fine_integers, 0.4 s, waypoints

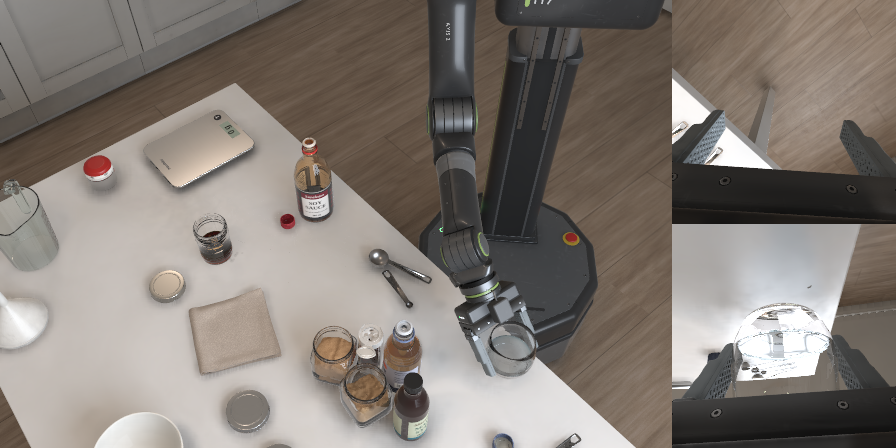R 631 -80 36, 54 45 -71, -64 77 0, 87. L 641 235 195, 0 0 -100, 0 100 0, 110. Camera 1276 -253 1168, -62 -12 -77, -13 99 -5
63117,-7999,3648,-8121,22387,3373,8665,64091,23545,19496,6,-31392,-13,11000

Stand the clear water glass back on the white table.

63103,-8140,3737,-8116,22377,3377,7671,64093,23542,19499,5,-31406,-19,11000
